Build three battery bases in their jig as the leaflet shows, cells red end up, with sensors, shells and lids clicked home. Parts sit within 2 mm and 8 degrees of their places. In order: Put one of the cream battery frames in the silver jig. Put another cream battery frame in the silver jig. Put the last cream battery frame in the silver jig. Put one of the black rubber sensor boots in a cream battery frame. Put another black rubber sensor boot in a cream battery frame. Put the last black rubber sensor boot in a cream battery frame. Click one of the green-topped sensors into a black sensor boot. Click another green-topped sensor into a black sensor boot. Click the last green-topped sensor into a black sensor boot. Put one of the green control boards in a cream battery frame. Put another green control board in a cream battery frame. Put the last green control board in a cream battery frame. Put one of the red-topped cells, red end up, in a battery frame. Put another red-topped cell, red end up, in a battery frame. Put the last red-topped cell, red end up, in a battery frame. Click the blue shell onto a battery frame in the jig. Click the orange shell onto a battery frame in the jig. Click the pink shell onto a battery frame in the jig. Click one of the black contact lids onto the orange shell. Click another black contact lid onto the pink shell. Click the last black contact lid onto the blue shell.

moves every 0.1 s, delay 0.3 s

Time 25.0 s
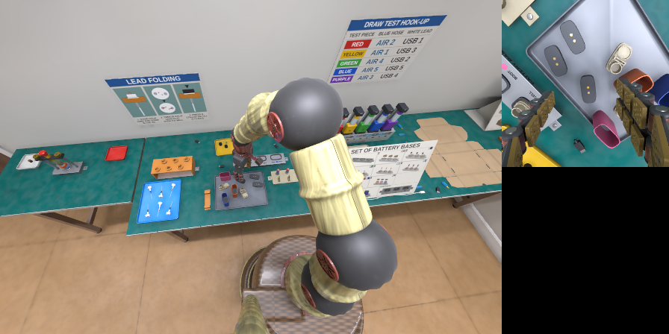C559 R492704361500600500467500406078e522552303

R501503471500459500500
R501508474499465500500
R500511484499479500500
R500512494500492500500
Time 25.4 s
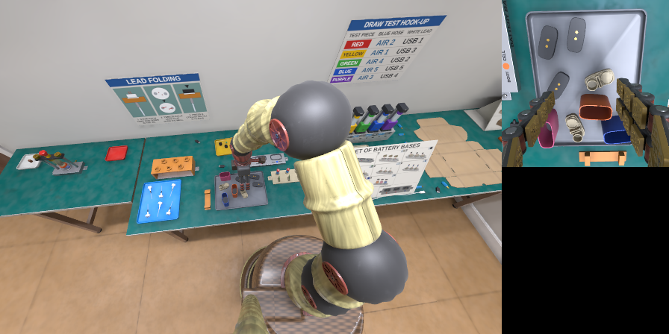C559 R492704350500600501529501404078e522549297

R501508499
hold
hold
hold
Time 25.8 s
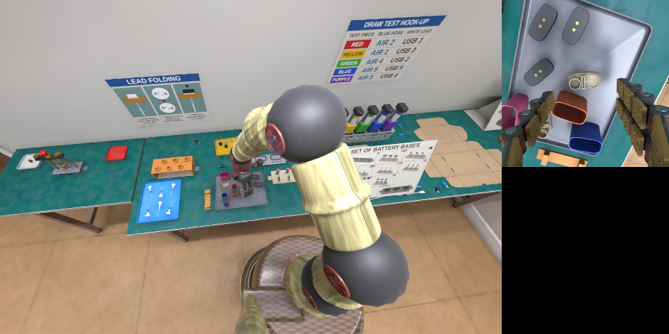C559 R492709346500600500547500412078e520551298

R500501499500500500490
R499506500500501500500
R500513500
R500518500
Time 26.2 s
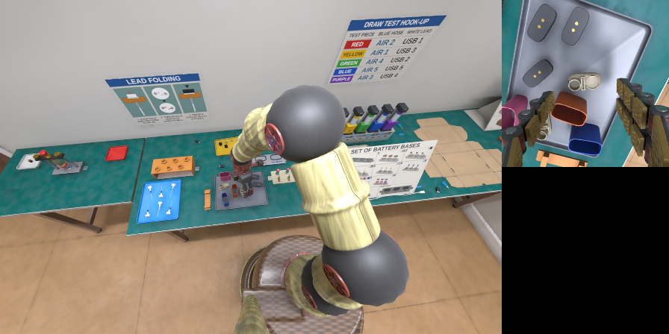C559 R492709347500600500547500412078e520551299

R501522499
R501524498
R501521498
R501516499
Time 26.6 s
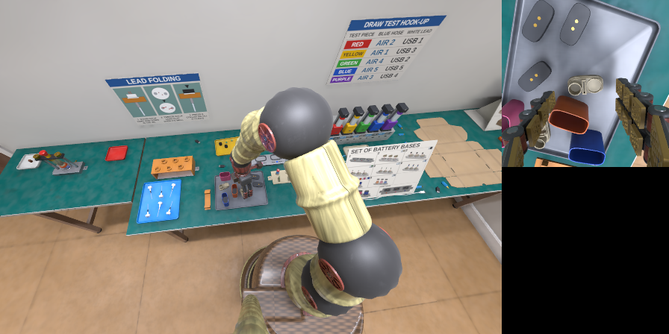C559 R492717347500600500546500411070e517556303

R501510499
R501505499
R501501499
hold
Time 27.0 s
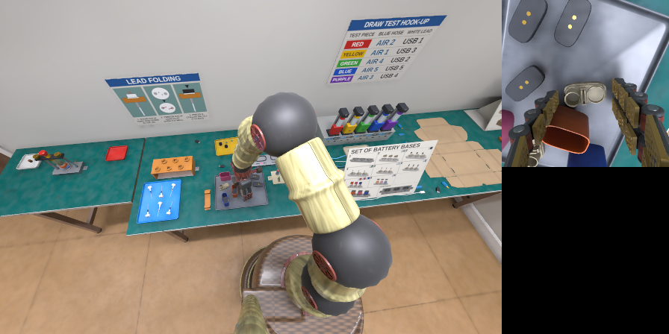C559 R492725346500600500546500411068e515561307

hold
R501498499500500500480
hold
hold
hold
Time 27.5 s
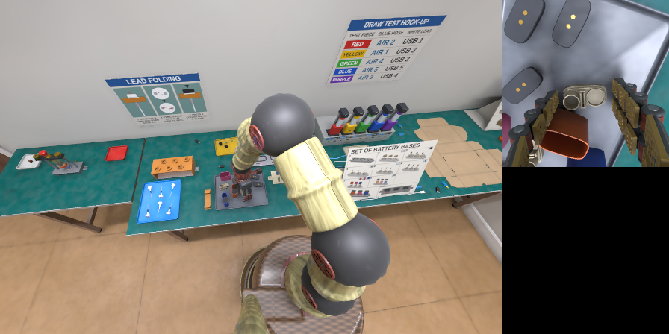C559 R492725346500600500546500411068e515561308

hold
hold
hold
hold
hold
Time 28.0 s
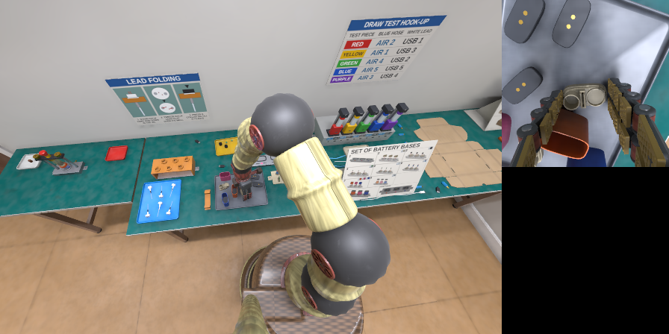C559 R492725346500600500546500411055e515561308

hold
hold
hold
R501488499
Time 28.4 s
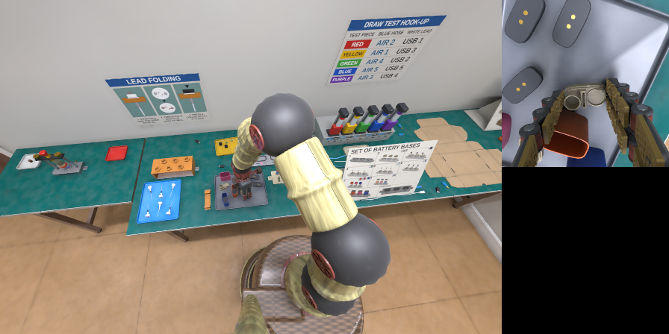C559 R492725347500600500546500411054e515561308

R501476499
R500460500
R502453502500504500500
R509459518500516500500
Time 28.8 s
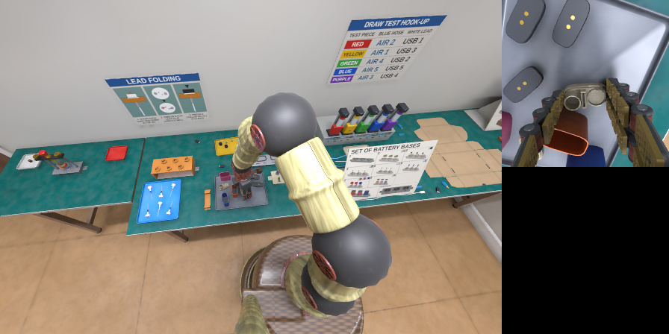C559 R492719346500600500546500411054e516558305

R516473534499529500500
R520488545499538500500
R521495546500542500500
R520498541500543500500
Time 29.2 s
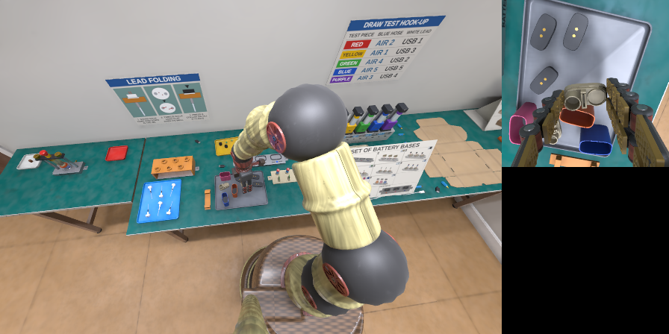C559 R494706354500600500526500403054e522551301

R519498538501544500500
R519498537501544499500
R519498537501544499500
R518499539501544499500
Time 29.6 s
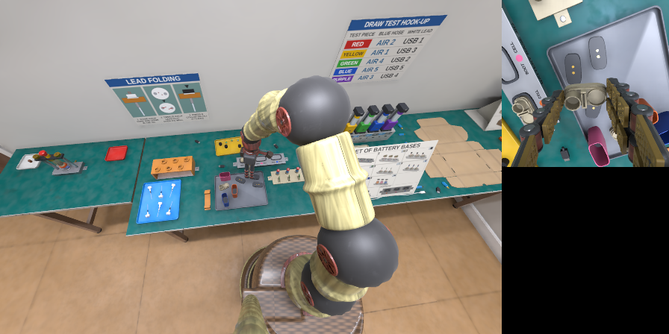C559 R502705371499600499466499406054e526555309

R519501540501543500500
R519506540501541500500
R518513537500538500500
R513520527501530500500
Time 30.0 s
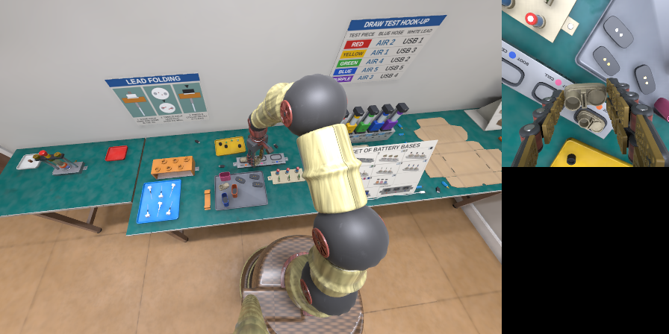C559 R509705387500600499417500444054e529560318

R508524515501520500500
R504521505501510500500
R501514499
R500507498
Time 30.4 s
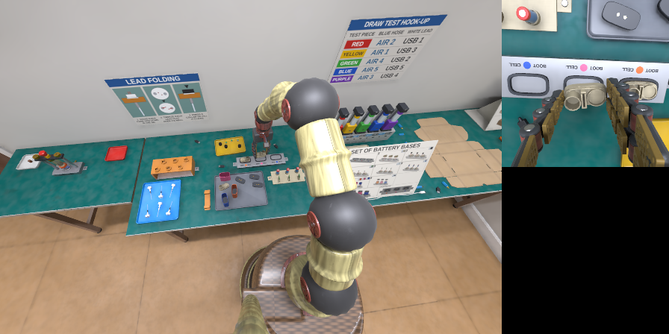C559 R514714399500600499401500484054e531569327

R501501499501500500500
hold
R501498499
hold
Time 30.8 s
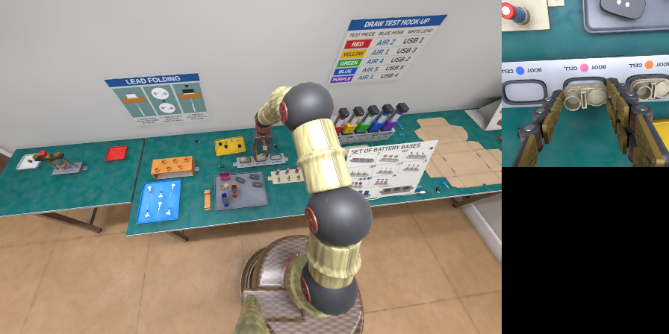C559 R515718399500600500401500487054e531572329

R500500499500502500500
R500501500500504500500
R501504500500504500500
R501506500
R501506499
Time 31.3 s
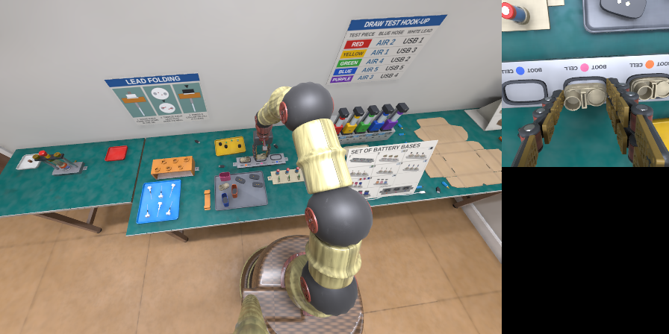C559 R514718399500600500401500489054e531572329

R501504499
R501503499
R501503499
R501503499
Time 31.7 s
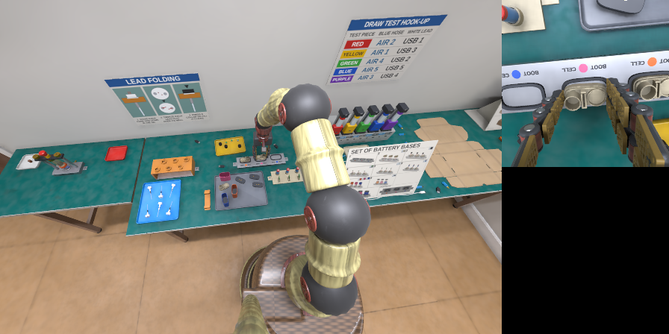C559 R514721400500600500400500492054e530574331

hold
hold
R501502499500500500510
R501502499500500500508
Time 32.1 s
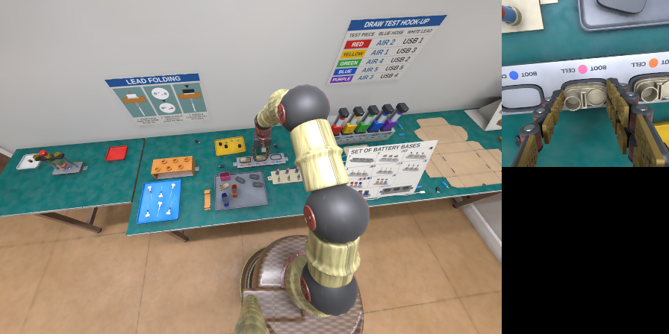C559 R514722400500600500400500492054e530575332

hold
hold
R502501499
hold
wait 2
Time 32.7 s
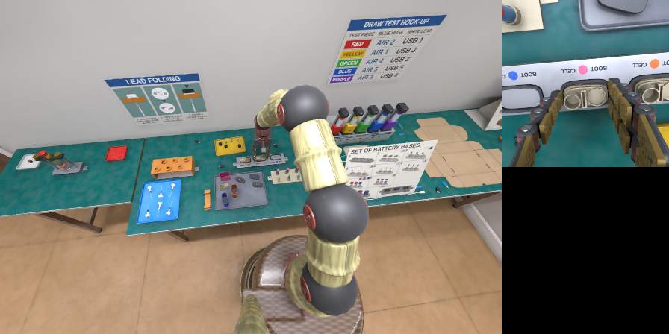C559 R514723400500600499400500491062e530575332

hold
hold
R500488499
R500476498501500501470
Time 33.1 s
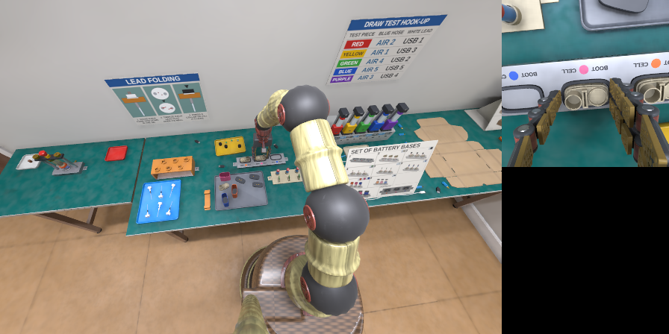C559 R515723400500600500400500492062e530575331

R495462494501501501500
R488457487500502500500
R473463477499504500500
R460475467499505500500
R453488460499505500500
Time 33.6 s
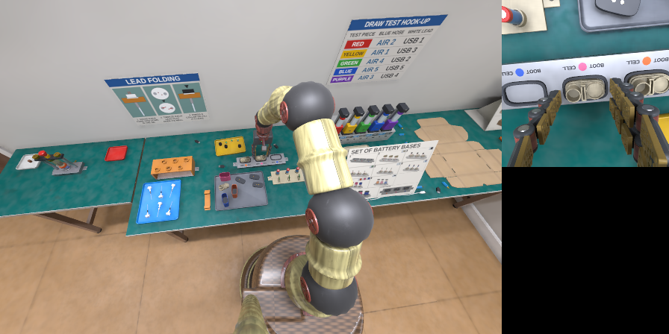C559 R513713398499600501400499493062e530566324

R452494458499505500500
R452498458499506500500
R452499458500506501500
R452499458499506501500
